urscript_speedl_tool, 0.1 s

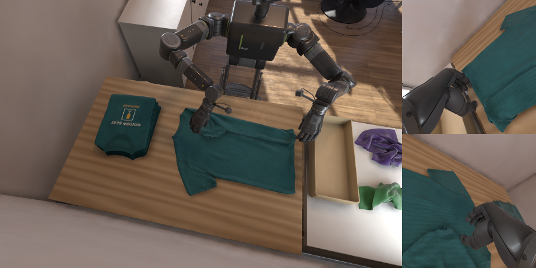R -6 980 463, 0 100 0, -66 0 -76, 33, tips 15 23 125, 21 70 125, 4 71 125, -12 71 122, -27 73 109. L 458 898 400, 1 100 3, 34 -3 94, 36, tips 15 -22 124, 21 -72 126, 4 -72 125, -12 -73 122, -27 -75 109. Base. Camera 1070, -1 92 40, 100 1 0

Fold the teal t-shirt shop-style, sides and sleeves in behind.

speedl(in_tool([0.041, -0.010, 0.065, 0.01, -0.02, 0.52]), a=5) # right
rq_move(169) # right
set_thumb([0.000, 0.000, 0.000]) # right
set_index([0.000, 0.000, 0.000]) # right
set_middle([0.000, 0.000, 0.000]) # right
set_ring([0.000, 0.000, 0.000]) # right
set_little([0.000, 0.000, 0.000]) # right
speedl(in_tool([0.000, 0.000, 0.000, 0.00, 0.00, 0.00]), a=5) # left
rq_move(159) # left
set_thumb([0.000, 0.000, 0.000]) # left
set_index([0.000, 0.000, 0.000]) # left
set_middle([0.000, 0.000, 0.000]) # left
set_ring([0.000, 0.000, 0.000]) # left
set_little([0.000, 0.000, 0.000]) # left
set_base([0.000, 0.000, 0.00])
